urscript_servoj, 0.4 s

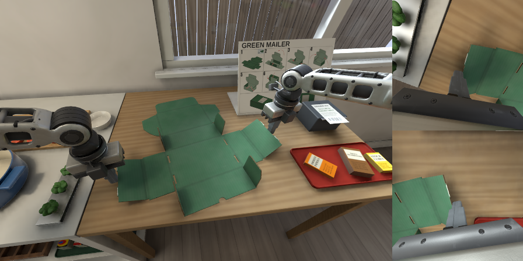R joints 86 54 -101 83 89 -75 15, 494 -335 50, 0 0 -100, 24 -97 0, 0. L joints 97 51 -118 120 83 -68 82, 365 202 50, 0 0 -100, 24 -97 0, 0. Torso joints 417. Base. Head -7 46. Camera 120 -9 472, 69 -8 -72, -12 -99 0
servoj([1.4941, 0.9427, -1.7646, 1.4408, 1.5572, -1.3087, 0.2670]) # right
rq_move(255) # right
servoj([1.7013, 0.8921, -2.0656, 2.0878, 1.4440, -1.1906, 1.4377]) # left
rq_move(255) # left
set_torso([0.417])
set_base([0.000, 0.000, 0.0000])
set_head([-0.1188, 0.8011])

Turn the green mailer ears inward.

servoj([1.5400, 0.9727, -1.7383, 1.4531, 1.5750, -1.3740, 0.2440]) # right
servoj([1.7851, 0.9398, -2.0571, 2.1164, 1.5172, -1.2389, 1.3937]) # left
set_base([0.000, 0.000, -0.0001])
